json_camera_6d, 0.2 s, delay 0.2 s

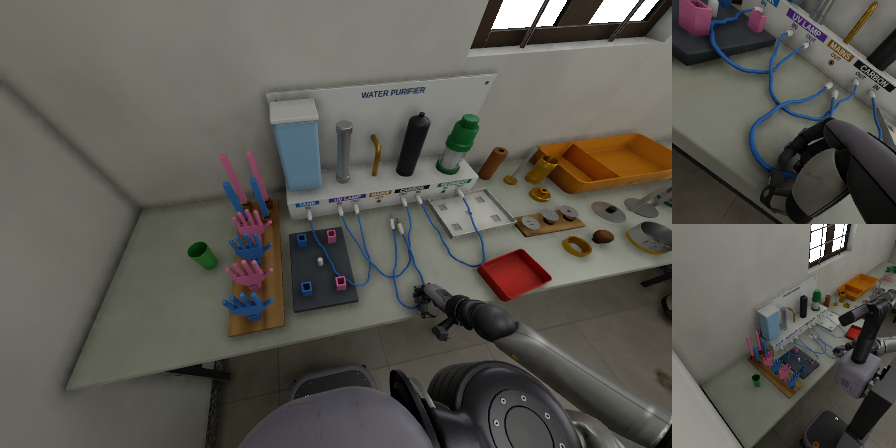R 222 221 612, -29 62 73, -17 -79 59, 4, tips 15 26 90, 16 49 91, 6 37 58, -8 35 51. Base. Head -11 53. Camera 624, 0 -60 -80
{"arm": {"position": [0.222, 0.221, 0.612], "rotation": [-0.942, -0.046, -0.332, -0.171, -0.786, 0.595], "gripper": 0.004, "thumb": [0.015, 0.026, 0.090], "index": [0.016, 0.049, 0.091], "middle": [0.006, 0.037, 0.058], "ring": [-0.008, 0.035, 0.051]}, "base": [0.000, 0.000, 0.000], "head": [-0.193, 0.924]}

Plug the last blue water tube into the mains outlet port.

{"arm": {"position": [0.222, 0.221, 0.612], "rotation": [-0.942, -0.046, -0.332, -0.171, -0.786, 0.595], "gripper": 0.014, "thumb": [0.014, 0.021, 0.090], "index": [0.014, 0.058, 0.092], "middle": [0.006, 0.036, 0.062], "ring": [-0.008, 0.034, 0.055]}, "base": [0.000, 0.000, 0.000], "head": [-0.193, 0.924]}
